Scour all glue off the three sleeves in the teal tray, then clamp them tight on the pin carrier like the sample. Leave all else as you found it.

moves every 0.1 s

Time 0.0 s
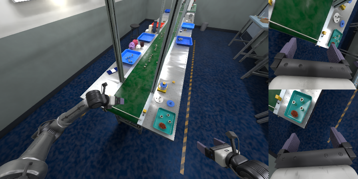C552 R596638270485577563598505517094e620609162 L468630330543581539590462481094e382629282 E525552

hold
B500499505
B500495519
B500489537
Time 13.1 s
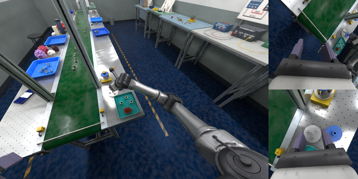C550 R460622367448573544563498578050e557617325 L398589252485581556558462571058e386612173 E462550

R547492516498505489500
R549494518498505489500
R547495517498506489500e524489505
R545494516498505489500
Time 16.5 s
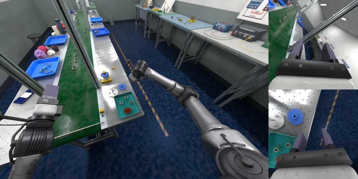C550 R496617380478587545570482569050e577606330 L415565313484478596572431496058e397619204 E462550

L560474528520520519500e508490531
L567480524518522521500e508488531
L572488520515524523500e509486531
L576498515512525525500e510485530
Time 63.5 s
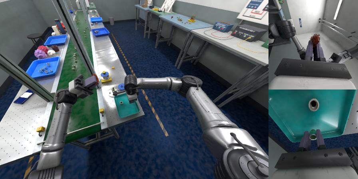C550 R492633341499600500469500595021e574590336 L454569329588460527466409476007e417611239 E462550

R496454502498500509500 L516490503477510495500
R493449503496500516500 L519488503473511494500
R491447504495500521500 L521487504471512494500
R489445504495500525500 L522487504472512494500
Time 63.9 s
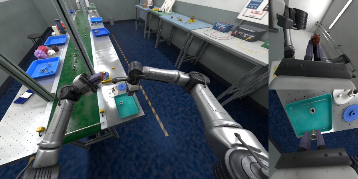C550 R489611342475597494469497595021e579584336 L462564331589463527457411519007e416607240 E462550

R488444505495500526500 L522487504475511495500
R488444505494500526500 L521489504483508497500
R488444504494499526500 L518491504491504498500
R489444505494500527500 L511495502496502499500
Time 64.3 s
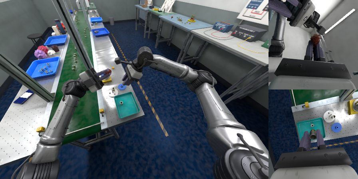C550 R484587344441580487470493595021e585581335 L470560332590465526457420541007e416601243 E462550

R489444504494500527500
R485449503494500527500
R481456501494500527500
R479472499495500523500
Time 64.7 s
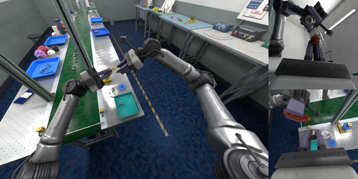C550 R478567345416551482473490596021e586582335 L471560332590465526457420542007e416601243 E462550

R479487497496500518500
R486497497498500510500
R495500499499500504500
R500501500
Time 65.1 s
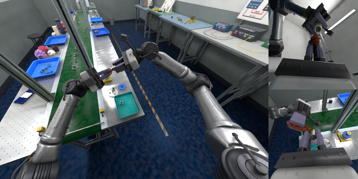C550 R473565344410539481475490596021e584587335 L471560332590465526457420542007e416601244 E462550

hold
hold
hold
R499500499
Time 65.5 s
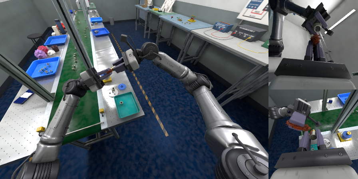C550 R473565344410539481475490596021e584587335 L471560332590465526457420542007e416601243 E462550

R499500499
hold
R499500500
hold
hold
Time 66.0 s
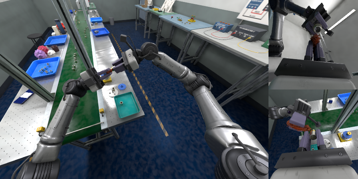C550 R473565344410539480475490596021e584587335 L471560332590465526457420542007e416601243 E462550

L503501505500499500500
R500500501500501500500 L505502509
L505503512
R501499501497502499500e502495501 L503504510501499500500
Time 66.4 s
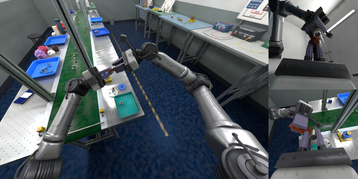C550 R473565344410539481476490596021e584587335 L472560335590465526457420542008e419600246 E462550

R500499500481508496500 L502506506508496502500
R499500498463516493500 L503507502516492504500
R499500498453520490500 L504506500521491505500
R500500498450521490500 L504506500522491505500
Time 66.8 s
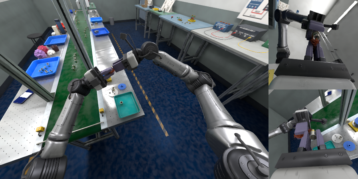C550 R473565344410539482496534594021e585583335 L473562336589464527458412521008e421603246 E462550

R500499499450521490500 L504507501521491504500
R499499499450521490500 L504507501521490504500
R499500498450521490500 L504507500522490505500
R499499498450521490500 L504507501522491505500
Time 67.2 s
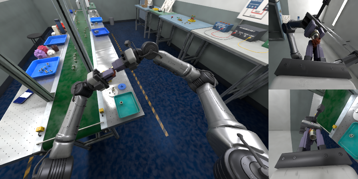C550 R473564344410539482527585546021e587581335 L474565336588460528463408487008e425608246 E462550

R499500499451521489500 L504507502522491505500
R499499499451521489500 L504506503522491505500
R499499499450521490500e504489500 L504506503521491505500
R499499499450521490500 L503506503521491505500
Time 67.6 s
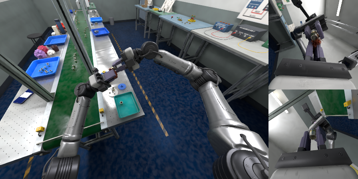C550 R473565344410540482544585471021e588577335 L475567337587458526473415455008e430611247 E462550

R499499499450521490500 L503506504521490505500
R498498498450521490500 L503507505522490505500
R499500498451521490500 L503505506522491504500
R500500499458518491500 L502504505519492504500
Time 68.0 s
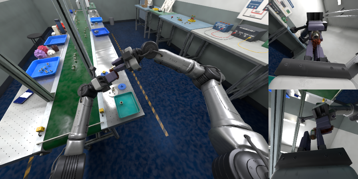C550 R473564344410539481533536413021e590573335 L476570339586455525485432428008e436613249 E462550

R500500499492503498500 L501500501503498501500
R499501498530486506500 L500496497486506497500
R498502498550478511500 L498494495477510495500
R498501498555476512500 L498494496476511495500
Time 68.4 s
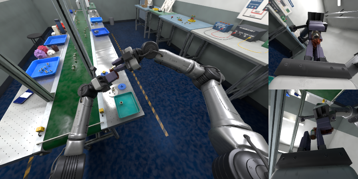C550 R473564344410539481539556427021e589575335 L476569338586456526481425437008e434613248 E462550

R499501499556476511500 L499493496476511495500
R500501500556476511500 L499492497476510495500
R500502500556475511500 L498492497476510495500
R499504500556476511500 L498491497477511495500
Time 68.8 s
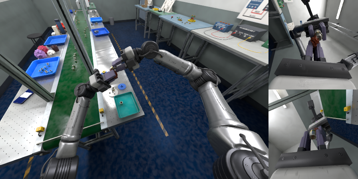C550 R473564344410539481539592506021e587579335 L475567337587460528468410471008e428610246 E462550

R499503500556476512500 L497491498477511494500
R500502500556476512500 L497492500476510494500e492491500
R500502500556476511500 L497492501476510495500
R500503499556476511500 L497492501477510495500
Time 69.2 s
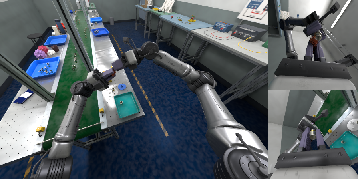C550 R473564344409538482509560580021e586583335 L474564336588463528459409509008e424606246 E462550

R499504499556475510500 L497491502477510494500
R499505499556476510500e496506500 L497491502477510494500
R499502499556476511500e496505500 L497493504476511495500
R499501499556475511500 L497494505476511495500
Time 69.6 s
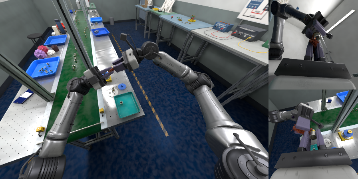C550 R473564345409539482474483595021e584586335 L472561337590466527457422545008e420600247 E462550

R499501499556475511500 L497494506476510495500
R499504498555475511500 L497494506476510494500
R499502498555475511500 L498496506476510495500
R499501498556475511500 L499497507476510495500
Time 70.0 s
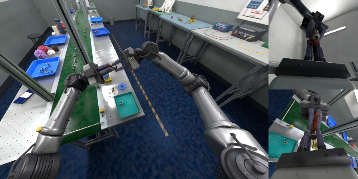C550 R473565345410539482457419541021e582589335 L471558339591468525461447575008e419593249 E462550

R499500498556475512500 L499497508476510495500
R499500498556475512500 L499499508476510495500
R499501498556475511500 L499499508476510495500
R499500499548479510500 L499500507479509495500
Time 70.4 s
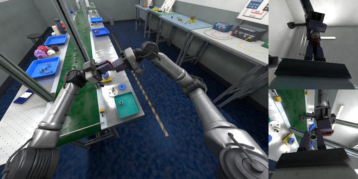C550 R473565344410539481472415456021e580592334 L470557342593469522471479593008e421586252 E462550

R499500499511495503500 L501501502495502499500
R499500499471512494500 L502502497514494503500
R499500499450521489500e506492501 L503504493523490505500
R499500500445524488500 L504505493525490505500
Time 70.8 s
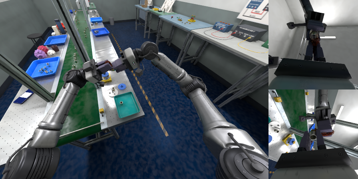C550 R473565344410539481465409477021e580591334 L470557341592469523468470590008e420588251 E462550

R500500500445525488500 L504505494525490505500
R500499500445524489500 L505506494524490505500
R499499501445524489500 L505506493524490506500
R498499502445525489500 L506507493524490506500
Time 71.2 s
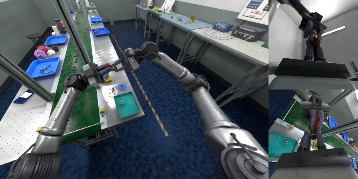C550 R473565344410539481457431559021e583588335 L471559339591467526459439568008e419594248 E462550

R499499500444525489500 L505507495525490506500
R500499500444525489500 L506508496525490505500
R500499500445524489500 L507508497524490505500
R499499500445524489500 L506509498524490505500
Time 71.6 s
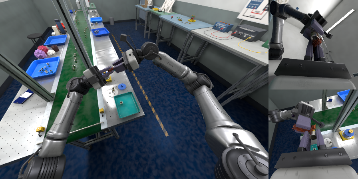C550 R473565344410539481481505598021e585586335 L472561337589464528456417535008e421601247 E462550

R498498500445524489500e504489501 L506510498524490506500
R498499499445524488500 L505509499525490506500
R499499499445524488500 L504508500525489506500
R500499499444524489500 L505509501524489505500
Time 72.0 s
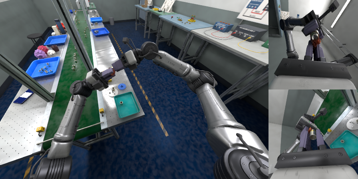C550 R473565344410540482520574565021e586581335 L473563336588461528460408497008e425607246 E462550

R499498499445524489500 L506510502524490506500
R498498499445524489500 L506511503524490506500
R499499499445524489500 L504508504524490506500
R499499499445524489500 L503509504524490506500
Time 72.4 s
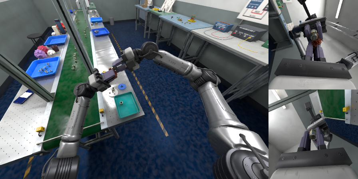C550 R473565344410540482543589483021e588578335 L475567337587458527470413460008e430611247 E462550

R499499498445523489500 L504509504524490505500
R498498499444524489500 L504510506524489506500
R498497498444524489500 L505509507524489506500
R499499498448522490500 L503507507522490505500
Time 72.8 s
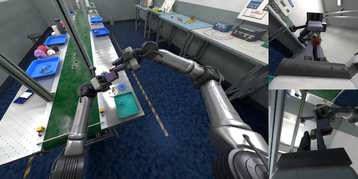C550 R473565345410539482534539414021e589574335 L475569339586455525485432429008e436613249 E462550

R499500498467514493500 L502504504514494503500
R499501498487505497500
L501501501501499501500
hold
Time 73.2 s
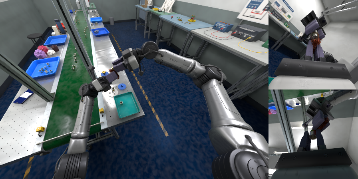C550 R473564345410539482523509403021e590573335 L476570339586454524491441420008e438613250 E462550

hold
R499501498522489505500e500501500 L502499499490505498500
R499501498545480509500 L501497497480509496500
R499501498555476511500 L500495495476510495500
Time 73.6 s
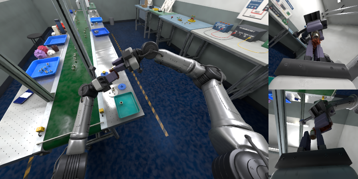C550 R473564344410539482534539415021e590574335 L476570339586455525485431429008e436613249 E462550

R499502499556475511500 L499494495476511495500
R499502499556475511500 L499493496476511495500
R499502500556475512500 L498493497476511495500
R500502500556475512500 L498492497476510495500
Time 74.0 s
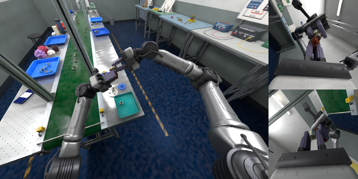C550 R473564344410539481542589483021e588578335 L475568337587459527471413461008e430612247 E462550

R500504500556476511500 L498491497476510494500
R499503499556476511500 L498492498477511495500
R499502499556476512500 L497493500476511495500
R500502500557475512500 L497492501476510495500
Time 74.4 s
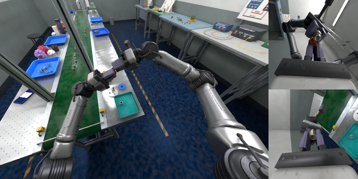C550 R473564344410538481518574564021e586582335 L474565336588462528461408499008e425607246 E462550

R500503500557475511500 L496492501476510495500
R499504500556476511500 L497491502477510494500
R499504500556476511500 L497490503477510494500
R499503499556476511500 L497493504477510494500
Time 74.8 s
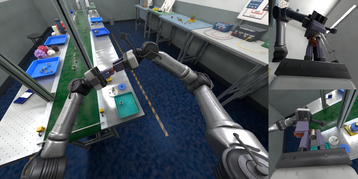C550 R473564345409538482482504598021e584586335 L473561337590465527457418536008e421601247 E462550

R499502498556475511500e496505500 L497494504476510495500
R499502498557475511500 L497495505476510495500
R499503498557475511500 L498494506476510494500
R499502498556475511500 L498496507476511494500
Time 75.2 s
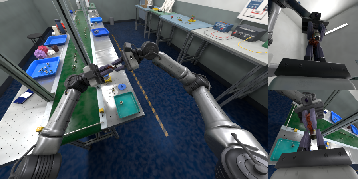C550 R473564345410539482459431560021e583588335 L471559338591467526459440568008e419594248 E462550

R499501498556475511500 L498497507476511495500
R499501498556475512500 L499497507477510495500
R499501498556475512500 L499498508477510495500
R499502497556475511500 L499499509476510495500
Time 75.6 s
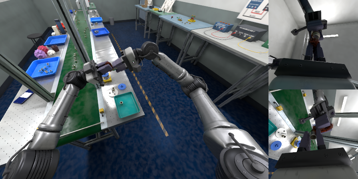C550 R473565344410539481466409477021e581591334 L470557341592469522468470590008e420588251 E462550

R499500499549478510500 L500500507479509496500
R499499500512494502500 L501501502495502499500
R499500499472512494500 L502502497513494503500
R500501499450522490500 L503505494523490505500
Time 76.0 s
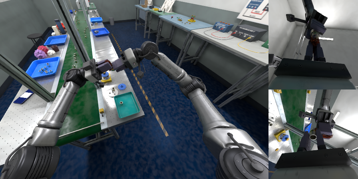C550 R473565344410539481471414457021e580592334 L470557342593469522471479593008e421586251 E462550

R500500499446524489500 L504505493525490505500
R500499500445523488500e505492501 L504505493524490505500
R499499501445524489500 L504504494524489505500
R499499501445525489500 L505506494524490505500
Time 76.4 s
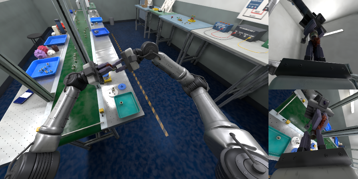C550 R473565344410539481456420541021e582589335 L470558339591468525460446574008e419593249 E462550

R499499500445524489500 L506507494524490506500
R499500499445524489500 L505507495524490506500
R499499500445524489500 L505507496524490505500
R499499500445524489500 L505508497525490505500
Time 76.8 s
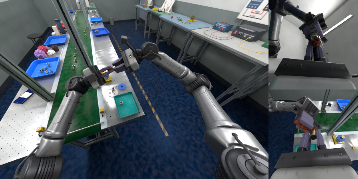C550 R473565344410539481473484595021e584587335 L472560337590465527456422544008e420599247 E462550

R499499501445524489500 L506509498525490506500
R499499500445524489500e504489501 L506509499524490506500
R499499499445524488500 L505507500524490505500
R499500499444524488500 L504508500524490505500
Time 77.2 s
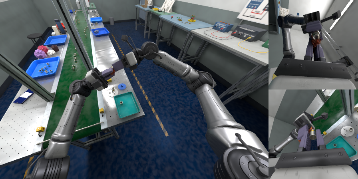C550 R473565345410539482510560579021e586582335 L473563336588462528459409507008e423605246 E462550

R499500498444524489500 L505508501524490505500
R499499499445524489500 L505509502524490505500
R499499499445523489500 L505510502524489506500
R499499499445523489500 L504509503524489506500
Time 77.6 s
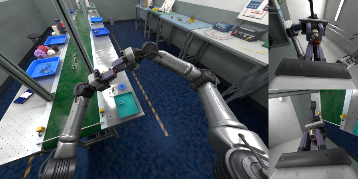C550 R473565344410539482539592505021e587579335 L475566337587459527468411469008e428611246 E462550

R499499499445524488500 L503508504524490505500
R499499499445524488500 L504508505524490505500
R499499499445523489500 L504508506524490506500
R498498498444523490500 L504508507524490506500
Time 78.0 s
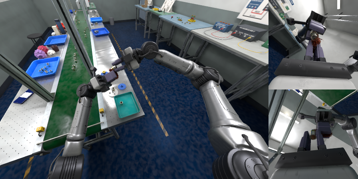C550 R473564344410539482539556427021e589576335 L475569338586456525481426436008e434613248 E462550

R499501499452520490500 L502505506521491505500
R499501499489505497500e501496500 L501501502504498501500
R499501498529487506500 L500497498486505497500
R499501498550477510500 L499495496477509496500
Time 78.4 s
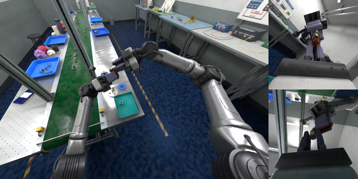C550 R473564344410539482534539415021e589574335 L476570339586455525485431429008e436613249 E462550

R499502498555475511500 L499495495476511495500
R499502499556476512500 L499493496476511495500
R500502500556476512500 L499493497476511495500
R500502500556476511500 L498492497476511495500
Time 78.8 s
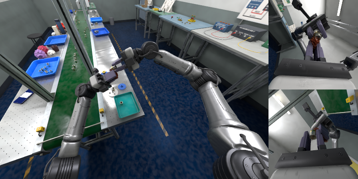C550 R473564344410538481541590483021e588579335 L475568337587459528471412461008e430611247 E462550

R499504500557476511500 L498490497477511494500
R499503500556476511500e497507500 L497491499477510494500
R500502500556475511500 L497493500476510495500
R500502500556475511500 L497492500476511495500
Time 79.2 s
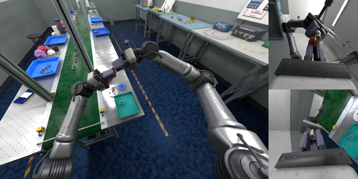C550 R473564344410539482518574565021e586581335 L474564336588462528461408499008e424607246 E462550

R499503500556476511500 L497492501476510495500
R499504499556476511500 L497491502477510494500
R500505499556476511500 L497490502477510494500
R500503499556475511500 L497493504476510494500
